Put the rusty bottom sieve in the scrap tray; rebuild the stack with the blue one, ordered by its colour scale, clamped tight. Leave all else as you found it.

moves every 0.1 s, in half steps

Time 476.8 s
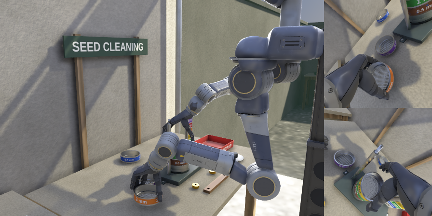C513 R518604541500600500406500534096t515481619i521612620m504612622r487613618l472611598e591550595 L488633477499600495565497424096t515512623i522398625m504400625r488403622l473404606e575602438

hold
hold
hold
L503496501
R503502501 L504496502500502500500
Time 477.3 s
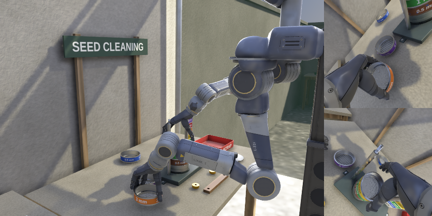C513 R518604541500600500406500534096t515481619i521612620m504612622r487613618l472611598e591550595 L489633477499600495565497424096t515512623i522398625m504400625r488403622l473404606e575602438

hold
R503500501
hold
Lt500461502i498523504r500508501
R502508499 L500504500
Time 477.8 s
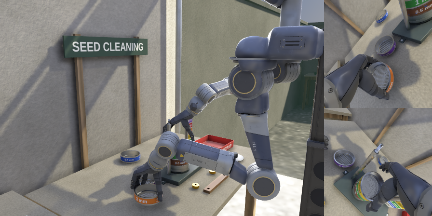C513 R518604542500600500406500534096t515481619i521612620m504612622r487613618l472611598e591550595 L489633477499600495564497424096t515512623i521397625m504401625r488403622l473404606e575602438

R503532498 L497520499504500499500
R503548498t500505503i500498502m500496503r500495503l500491506e504520495 L497530499507500500500
R502542499 L499528498
R502524499t500505503i500496503m500495503r500495503 L502518499t499476503i499515503m500510500r500504500
